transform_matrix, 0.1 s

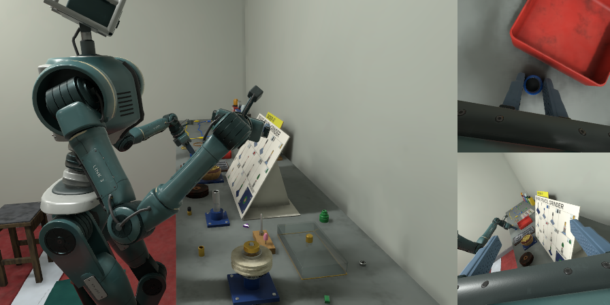R 450 -172 1142, 22 97 -10, 93 -24 -28, 110. L 275 681 819, 48 17 -86, 34 -94 0, 29. Base. Camera 356 -1069 1320, 6 96 -28, 100 -7 -3
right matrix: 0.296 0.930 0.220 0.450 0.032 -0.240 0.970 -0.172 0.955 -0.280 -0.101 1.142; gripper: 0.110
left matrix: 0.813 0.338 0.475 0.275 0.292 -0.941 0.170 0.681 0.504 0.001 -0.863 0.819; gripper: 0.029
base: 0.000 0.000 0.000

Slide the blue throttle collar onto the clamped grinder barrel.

left matrix: 0.815 0.329 0.477 0.275 0.285 -0.944 0.165 0.680 0.504 0.001 -0.863 0.825; gripper: 0.000
